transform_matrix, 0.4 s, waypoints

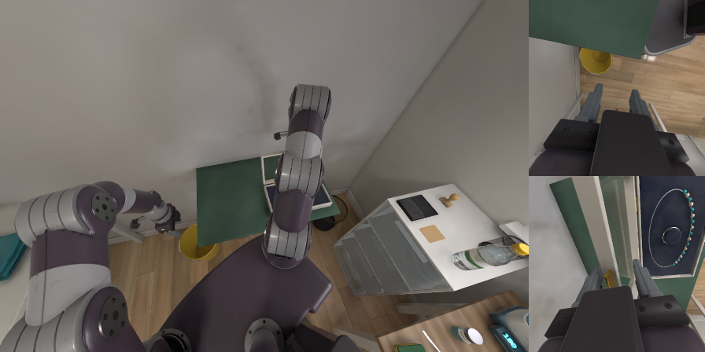R 345 -563 197, 11 -7 -99, -87 48 -13, 57. L 432 43 124, -1 0 -100, -88 48 1, 50. Base. Camera -3 -53 843, 43 -40 -81, -68 -74 0
right matrix: -0.486 -0.867 0.109 0.345 -0.874 0.481 -0.065 -0.563 0.004 -0.127 -0.992 0.197; gripper: 0.057
left matrix: -0.482 -0.876 -0.006 0.432 -0.876 0.482 0.000 0.043 0.003 0.006 -1.000 0.124; gripper: 0.050
base: 0.000 0.000 0.000

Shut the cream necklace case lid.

right matrix: -0.487 -0.858 0.164 0.309 -0.874 0.477 -0.095 -0.543 0.003 -0.189 -0.982 0.207; gripper: 0.052
left matrix: -0.482 -0.876 -0.007 0.431 -0.876 0.482 0.000 0.043 0.004 0.005 -1.000 0.124
base: 0.000 0.000 0.001
